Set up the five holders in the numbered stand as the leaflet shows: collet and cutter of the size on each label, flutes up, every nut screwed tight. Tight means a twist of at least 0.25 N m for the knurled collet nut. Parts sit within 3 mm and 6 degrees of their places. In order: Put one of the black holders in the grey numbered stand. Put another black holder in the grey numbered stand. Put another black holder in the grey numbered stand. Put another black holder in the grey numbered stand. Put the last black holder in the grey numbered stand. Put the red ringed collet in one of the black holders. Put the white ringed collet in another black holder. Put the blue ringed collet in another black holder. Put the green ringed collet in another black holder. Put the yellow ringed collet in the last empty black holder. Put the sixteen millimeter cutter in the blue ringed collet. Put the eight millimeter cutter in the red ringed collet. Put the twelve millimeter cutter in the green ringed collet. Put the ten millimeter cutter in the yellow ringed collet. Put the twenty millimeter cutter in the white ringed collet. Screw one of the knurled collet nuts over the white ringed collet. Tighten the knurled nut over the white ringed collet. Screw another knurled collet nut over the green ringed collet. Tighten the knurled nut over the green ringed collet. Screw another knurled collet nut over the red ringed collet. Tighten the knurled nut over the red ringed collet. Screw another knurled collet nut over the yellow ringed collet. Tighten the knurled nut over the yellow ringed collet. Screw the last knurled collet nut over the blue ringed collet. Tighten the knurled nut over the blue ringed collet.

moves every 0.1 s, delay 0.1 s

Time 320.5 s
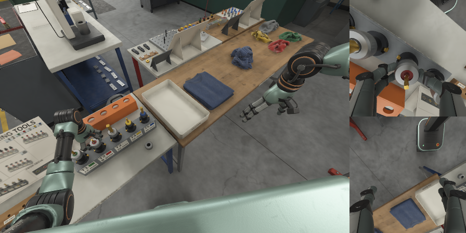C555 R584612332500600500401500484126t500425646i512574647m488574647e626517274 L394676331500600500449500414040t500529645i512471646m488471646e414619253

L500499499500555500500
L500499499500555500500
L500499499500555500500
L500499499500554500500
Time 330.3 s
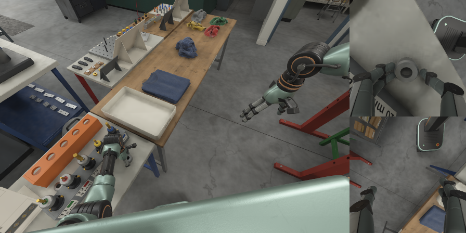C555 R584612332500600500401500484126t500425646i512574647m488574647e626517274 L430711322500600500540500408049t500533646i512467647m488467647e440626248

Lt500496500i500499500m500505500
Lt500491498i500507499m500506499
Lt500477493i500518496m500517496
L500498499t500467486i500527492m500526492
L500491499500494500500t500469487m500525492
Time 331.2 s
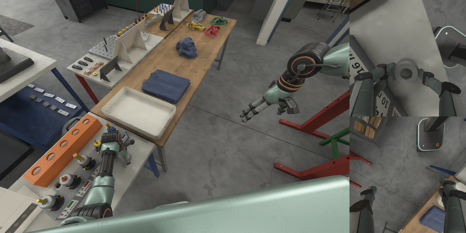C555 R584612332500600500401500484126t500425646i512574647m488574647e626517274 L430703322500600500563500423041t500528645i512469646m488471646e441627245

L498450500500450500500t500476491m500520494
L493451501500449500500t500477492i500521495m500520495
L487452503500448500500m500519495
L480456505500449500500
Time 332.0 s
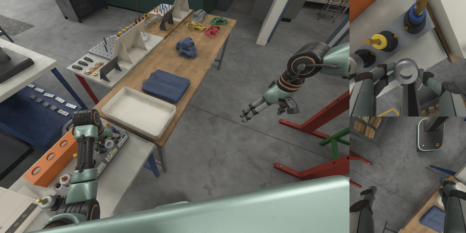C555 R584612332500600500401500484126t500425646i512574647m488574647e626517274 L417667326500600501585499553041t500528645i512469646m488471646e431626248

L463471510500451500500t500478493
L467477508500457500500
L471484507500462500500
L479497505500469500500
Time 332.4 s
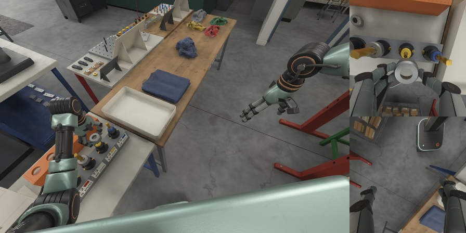C555 R584612332500600500401500484126t500425646i512574647m488574647e626517274 L403656330500600500533500594041t500528645i512469646m488471646e417620254

L487509502500477500500i500519495m500517495
L494512500500485500500
L498509500501493501500t500479493m500517496
hold
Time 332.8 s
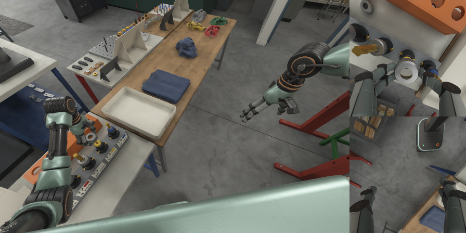C555 R584612332500600500401500484126t500425646i512574647m488574647e626517274 L398659331500600500504500600041t500528645i512469646m488471646e413618255

L500501499
L500499499500500500500
hold
hold
hold
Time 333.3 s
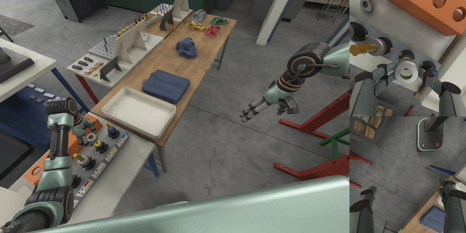C555 R584612332500600500401500484126t500425646i512574647m488574647e626517274 L398660332500600500503500600041t500528645i512469646m488471646e413619255

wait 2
L501504498500498500500
L502511497500496500500
L502517497500496499500
L501520498
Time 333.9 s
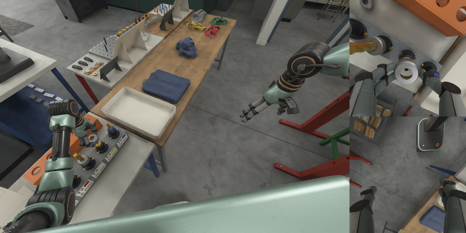C555 R584612332500600500401500484126t500425646i512574647m488574647e626517274 L399664331500600500500500600041t500528645i512469646m488471646e414619255

L500519498500499500500
L500518498500499500500
L500513499
L500509499
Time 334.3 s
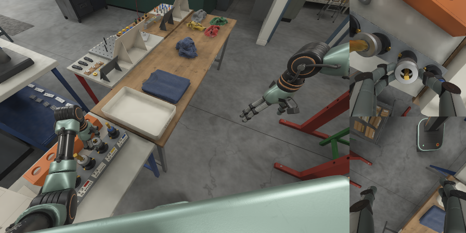C555 R584612332500600500401500484126t500425646i512574647m488574647e626517274 L399672331500600500498501600041t500528645i512469646m488471646e415620254

L500506499
L500505499501502500500
L500503498500515500500
L500501498500531500500
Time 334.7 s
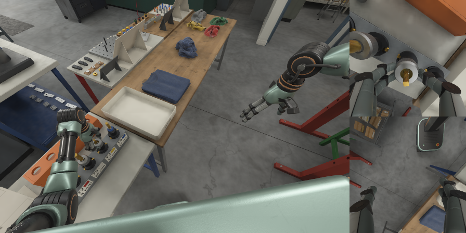C555 R584612332500600500401500484126t500425646i512574647m488574647e626517274 L399675331500600500501500600041t500528645i512469646m488471646e416620253

L500501498500545500500
L500501498500553500500
L500501499500556500500
L501501499500557500500
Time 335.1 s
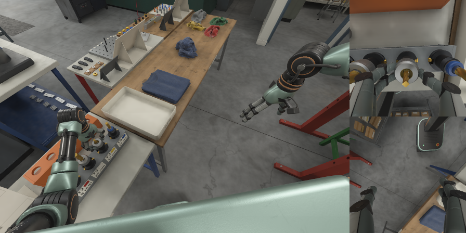C555 R584612332500600500401500484126t500425646i512574647m488574647e626517275 L399675331500600499569500572041t500528645i512469646m488471646e416620254

L501501499501559500500
L500501499501559499500
L500501499500558499500
L501501500500558500500
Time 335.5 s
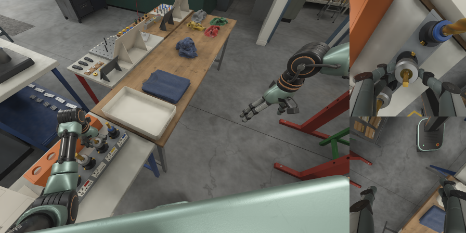C555 R584612332500600500401500484126t500425646i512574647m488574647e626517275 L399675331500600500600500509041t500528645i512469646m488471646e416621253

L501501500500559500500
L501501500500558499500
L501501500500558499500
L501501500500558500500
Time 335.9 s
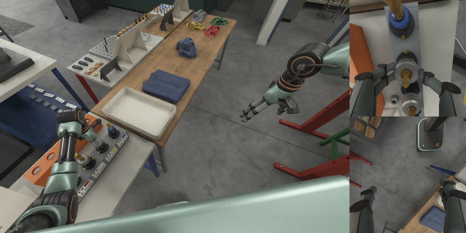C555 R584612332500600500401500484126t500425646i512574647m488574647e626517275 L399675331500600500574500433041t500528645i512469646m488471646e416621253

L502501499500558500500
L502501499500558499500
L502501499499559499500
L502501499499558499500
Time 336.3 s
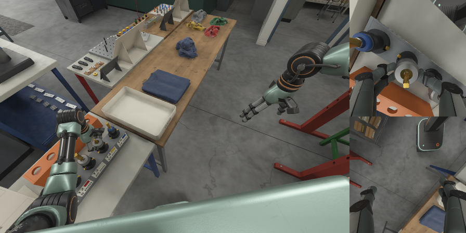C555 R584612332500600500401500484126t500425646i512574647m488574647e626517275 L398675331499600500500500400041t500528645i512469646m488471646e416621253

L503501499500557500500
L503501499500558500500
L503501499499559500500
L502501498499557499500
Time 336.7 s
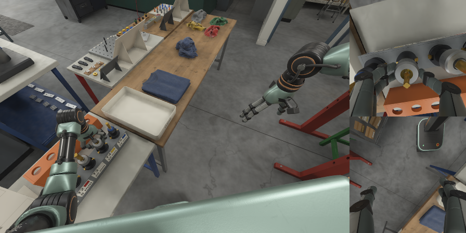C555 R584612332500600500401500484126t500425646i512574647m488574647e626517275 L398675331499600501427500431041t500529645i512470646m488471646e416621253

L502501498499559499500
L502501498499558500500
L502501498500558500500
L502501497500558500500
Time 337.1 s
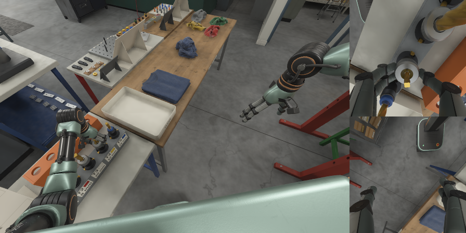C555 R584612332500600500401500484126t500425646i512574647m488574647e626517274 L398675331500600500400500507041t500529645i512470646m488472646e416620253

L502501497499558500500
L502501498499557500500t500483495i500513497m500512497
L501501498499551500500t500494499i500504499m500504499
L501501497500541500500t500501500i500499500m500499500
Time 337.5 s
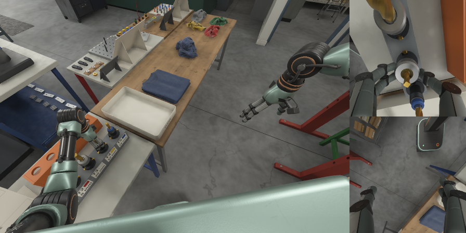C555 R584612332500600500401500484126t500425646i512574647m488574647e626517274 L398675331500600500436500577041t500529645i512470646m488472646e416620253

L500501497500525500500t500502500i500498500m500498500
L500501498500510500500t500503500i500497500m500497500
Li500497500m500496500
Li500499500m500497500
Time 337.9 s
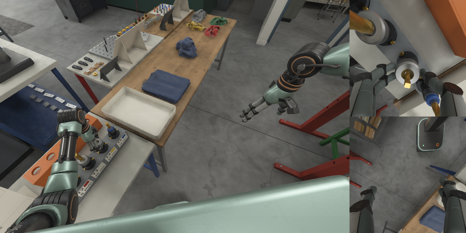C555 R584612332500600500401500484126t500425646i512574647m488574647e626517274 L399675331500600500462500592048t500533645i512467646m488469646e416620253

L499499498500497500500t500501500
L499499498500485500500t500502500
L499499499500469500500m500499500
L499499499500456500500t500501500
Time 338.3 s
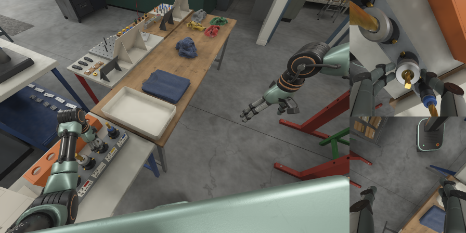C555 R584612332500600500401500484126t500425646i512574647m488574647e626517274 L399675331500600500442500582051t500535645i512467646m488467646e416620253

L499499499500448500500i500499500
L499499498500443500500
L499499498500442500500
L500499498501443500500
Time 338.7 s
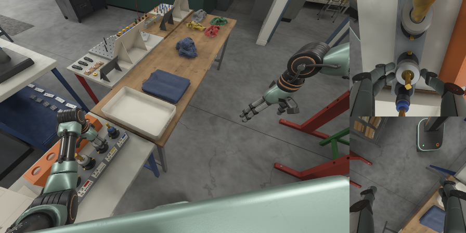C555 R584612332500600500401500484126t500425646i512574647m488574647e626517274 L398675331500600500404500527051t500535645i512466646m488466646e416620253

L500499498501443500500
L500500498500443500500
L500500498500443500500
L500499498500443500500
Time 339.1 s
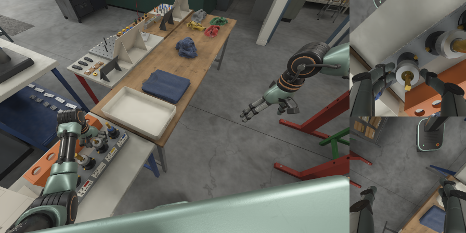C555 R584612332500600500401500484126t500425646i512574647m488574647e626517275 L398675331500600500414500448052t500535645i512466646m488466646e416621253

L500499498500442500500
L500499498500442500500
L501499499500444500500
L501499499500442500500
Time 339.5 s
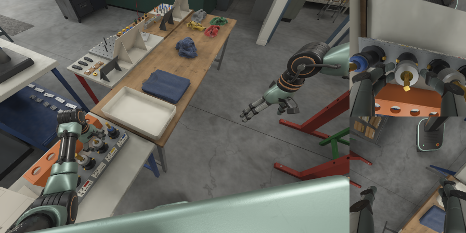C555 R584612332500600500401500484126t500425646i512574647m488574647e626517274 L399675330500600500479500402052t500535645i512466646m488466646e416621253

L501500499501442500500
L500500499501443500500
L500499499500443500500
L500499499500443500500
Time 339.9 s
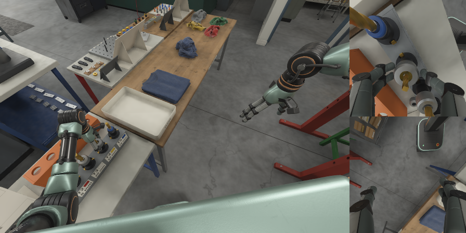C555 R584612332500600500401500484126t500425646i512574647m488574647e626517274 L399675330500600500566500425052t500535645i512466646m488466646e416621253

L500499499500443500500
L500499500500444500500
L500499500500443500500
L500499500501443500500
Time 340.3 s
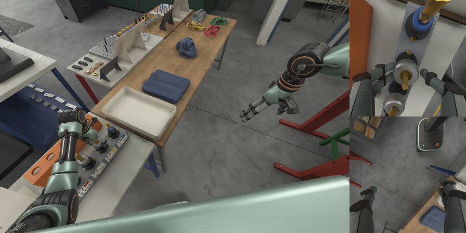C555 R584612332500600500401500484126t500425646i512574647m488574647e626517274 L399675331500600499599500487052t500535645i512466646m488466646e416621253

L500499500501442500500
L499499499500442500500
L499500499500442500500
L499500499500442500500
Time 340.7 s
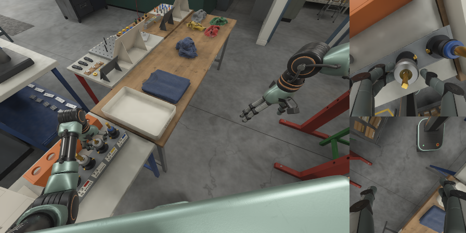C555 R584612332500600500401500484126t500425646i512574647m488574647e626517274 L399675331500600500577500563052t500535645i512466646m488466646e416621253

L499499499500443500500t500496500i500504500m500504500
L499499499500449500500t500495500m500505500
L499499500500460500500t500495500i500505500
L499499499500476500500t500495500i500504500m500505500
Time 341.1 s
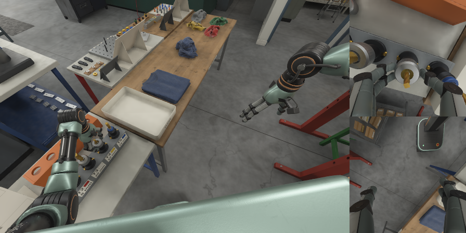C555 R584612332500600500401500484126t500425646i512574647m488574647e626517274 L399676331500600500506500600045t500531645i512468646m488470646e416620253

L500499499500493500500t500499500i500500501m500501500
L500499499500514500500t500487496i500509498m500510498
L500499499500531500500t500474491i500520495m500519495
L500499499500545500500t500465485i500528491m500527491
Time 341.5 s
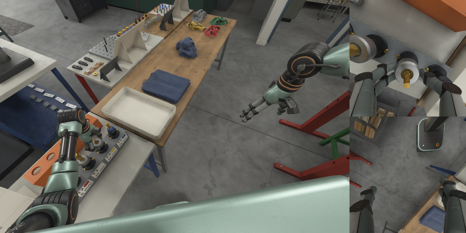C555 R584612332500600500401500484126t500425646i512574647m488574647e626517274 L399676331500600500513500599042t500530645i512469647m488471646e416620254

L500499499501552500500t500467486m500526491
L500499499501556500500i500528491
L500499499501558500500t500470488i500527492m500525492
L500499499500558500500t500471488i500526492m500524492
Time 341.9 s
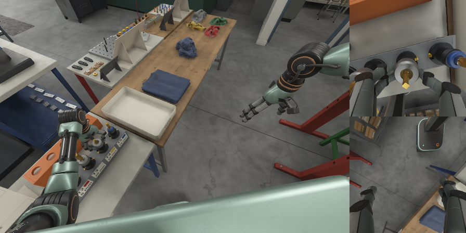C555 R584612332500600500401500484126t500425646i512574647m488574647e626517275 L399676331500600500577500564040t500528645i512469646m488472646e416621253

L500499500500558500500t500472489i500525493m500523493
L500499500500558499500
L501499500500557499500t500473490
L501499500501557499500i500524493m500522493
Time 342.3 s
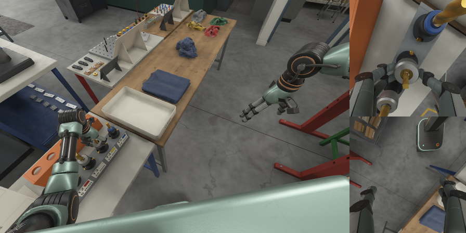C555 R584612332500600500401500484126t500425646i512574647m488574647e626517275 L399676331500600499597500476040t500528645i512469646m488472646e417621253

L501499500501557499500
L502499500500558499500
L502499500500557500500
L502499500500558499500
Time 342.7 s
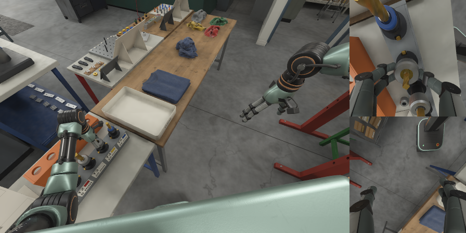C555 R584612332500600500401500484126t500425646i512574647m488574647e626517275 L399676330499600500558500418040t500528645i512469646m488472646e417621253

L503499499500558499500
L503499499500558499500
L503499499500558500500
L503499499499557500500
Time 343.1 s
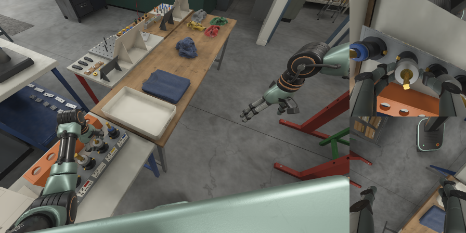C555 R584612332500600500401500484126t500425646i512574647m488574647e627517274 L398676330500600500479500402040t500528645i512469646m488472646e416621252

L503499498499557500500
L503499498499557499500
L503499498500559499500
L502499497500557500500
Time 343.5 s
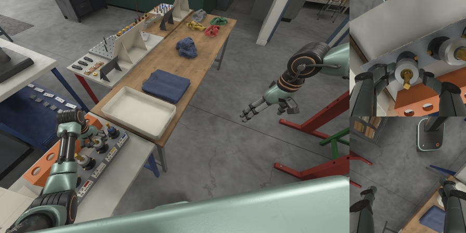C555 R584612332500600500401500484126t500425646i512574647m488574647e627517274 L398676331500600500414500449040t500528645i512469646m488472646e416620252

L502499497500558500500
L502499497499557500500
L502499497499557500500
L502499497499557500500
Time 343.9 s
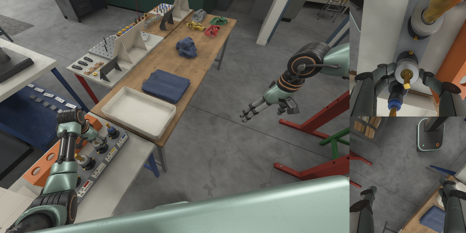C555 R584612332500600500401500484126t500425646i512574647m488574647e626517274 L398676331500600500404500528040t500528645i512470646m488472646e416620252

L501499497500557500500t500480494i500518496m500516496
L501499497500550500500t500493498i500506499m500505499
L500499497500541500500t500501500i500499500m500499500
L500499498500525500500t500502500i500498500m500498500
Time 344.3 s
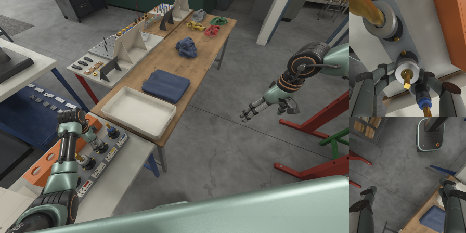C555 R584612332500600500401500484126t500425646i512574647m488574647e626517274 L399676331500600500449500586042t500530645i512470647m488472646e416620253

L499499499500509500500t500502500i500496500m500496500
Lt500502500i500496500m500496500
L500500499500500500500i500498500
L500499499500498500500t500502500
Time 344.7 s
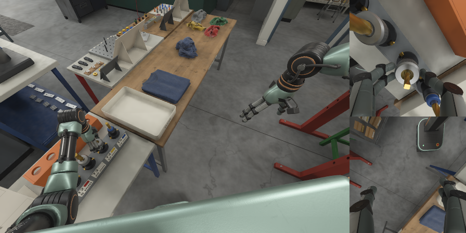C555 R584612332500600500401500484126t500425646i512574647m488574647e626517274 L399676331500600500463500593049t500533645i512466647m488468646e416620253

L500499498500485500500
L499499498500469500500m500499500
L499500498500455500500t500501500
L499499499500447500500
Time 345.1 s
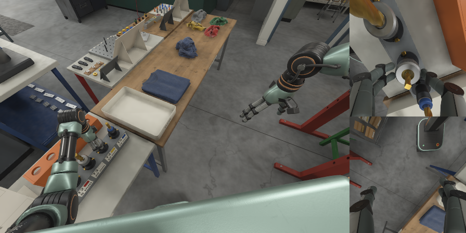C555 R584612332500600500401500484126t500425646i512574647m488574647e626517274 L398676331500600500437500578051t500534645i512466647m488467646e416620253

L499499498500444500500
L499499498500443500500
L500499498500443500500
L500499498501443500500
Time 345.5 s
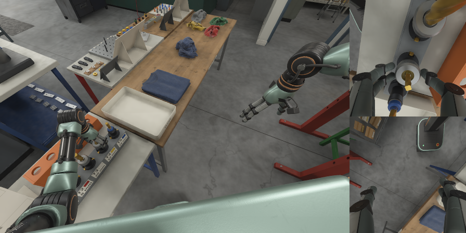C555 R584612332500600500401500484126t500425646i512574647m488574647e626517274 L398676331500600500400500507052t500535645i512466647m488466646e416620253

L500500498500443500500
L500500498500443500500
L500499498500443500500
L500499498500443500500
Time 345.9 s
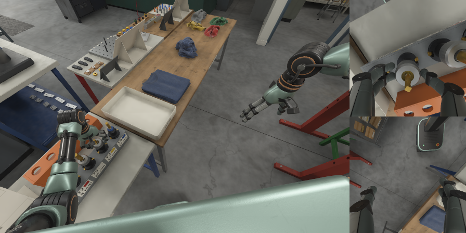C555 R584612332500600500401500484126t500425646i512574647m488574647e626517274 L398676331500600500426500433052t500535645i512466647m488466646e416621253

L500499498500442500500
L501499499500443500500
L501499499500443500500
L501499499500443500500
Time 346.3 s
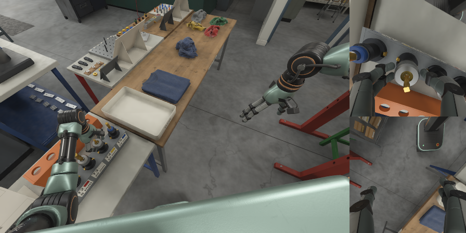C555 R584612332500600500401500484126t500425646i512574647m488574647e626517274 L399676330500600500500500400052t500535645i512466647m488466646e416621253

L500500499500443500500
L500500499501442500500
L500499499501443500500
L500499499500444500500
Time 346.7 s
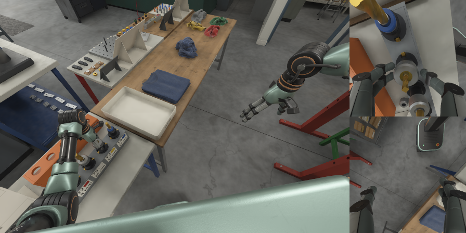C555 R584612332500600500401500484126t500425646i512574647m488574647e626517274 L399676330500600500574500432052t500535645i512466647m488466646e416621253

L500499500500443500500
L500499500500442500500
L500499500500442500500
L500499500500442500500
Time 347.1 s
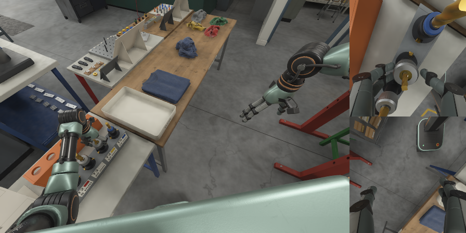C555 R584612332500600500401500484126t500425646i512574647m488574647e626517274 L399676331500600500598500518052t500535645i512466647m488466646e416621253

L499499500500442500500
L499499499500443500500
L499499499500443500500
L499499499500444500500t500496500i500504500m500504500
